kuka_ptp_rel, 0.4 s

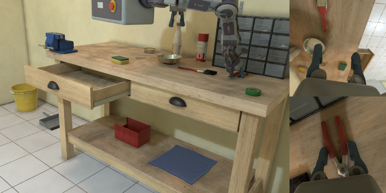R joints 86 44 47 81 9 18 119, 522 -293 896, 65 7 -76, 11 -99 0, 51. L joints 136 -8 66 98 51 -40 116, 308 -44 1126, 0 -1 -100, -100 -8 0, 72. Torso joints 592. Base. Camera -672 -1093 1244, 57 75 -34, 81 -59 4

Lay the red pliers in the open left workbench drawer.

R: PTP_REL {A1 0.04, A2 0.14, A3 -0.06, A4 0.15, A5 -0.05, A6 0.05, A7 -0.07}
R: GRIP(20.0)
L: PTP_REL {A1 -0.01, A2 -0.05, A3 0.02, A4 -0.06, A5 -0.01, A6 -0.01, A7 0.02}
